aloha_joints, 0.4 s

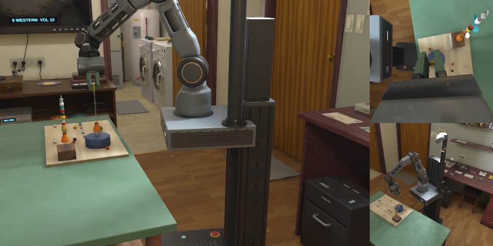R joints 14 16 114 39 75 45, 427 24 245, -13 65 -75, 98 20 1, 15. Torso joints 519. Base. Camera 289 1415 516, -13 -95 -29, -99 14 0
[0.248, 0.284, 1.985, 0.672, 1.308, 0.788, 0.16, 0.519, 0.000, 0.000, 0.000]

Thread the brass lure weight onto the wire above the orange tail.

[0.248, 0.358, 2.016, 0.693, 1.226, 0.719, 0.13, 0.519, 0.000, 0.000, 0.000]
